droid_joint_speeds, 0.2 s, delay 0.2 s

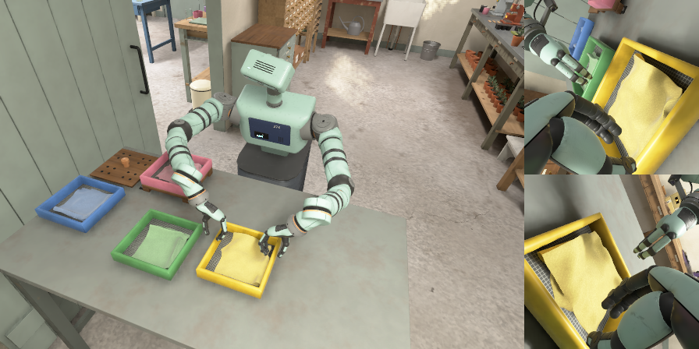R joints 109 35 -74 52 133 -68 -42, 712 1 99, 30 -1 -95, 0 100 -1, 27, tips 13 19 104, 18 60 106, 3 59 106. L joints 85 41 -19 58 115 -108 -38, 712 198 100, 30 -1 -95, 0 100 -1, 27, tips 13 -20 104, 18 -59 105, 4 -59 106. Torso joints 115. Base. Camera 1266 315 858, -74 -22 -63, -32 95 4

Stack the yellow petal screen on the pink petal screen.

[0.01, -0.06, 0.00, -0.09, 0.01, -0.03, -0.02, 0.66, 0.000, 0.000, 0.000, 0.000, 0.000, 0.000, 0.000, 0.000, 0.000, 0.01, -0.01, 0.01, -0.07, 0.00, 0.00, -0.06, 0.67, 0.000, 0.000, 0.000, 0.000, 0.000, 0.000, 0.000, 0.000, 0.000, 0.000, -0.001, -0.002, 0.00]
